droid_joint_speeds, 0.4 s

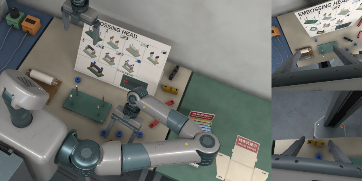R joints 91 59 -102 138 -69 86 -100, 286 -258 67, -50 4 -87, 7 100 0, 93. L joints 122 24 -91 100 -59 96 -103, 519 65 352, 0 0 -100, 0 -100 0, 128. Torso joints 633. Base. Camera -295 -490 1617, 48 16 -86, 47 -87 10

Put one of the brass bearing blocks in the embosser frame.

[-0.17, -0.02, -0.07, -0.05, -0.21, -0.08, -0.04, 0.27, 0.00, 0.00, 0.00, 0.00, 0.00, 0.00, 0.00, 0.00, 0.000, 0.000, 0.000, 0.000]
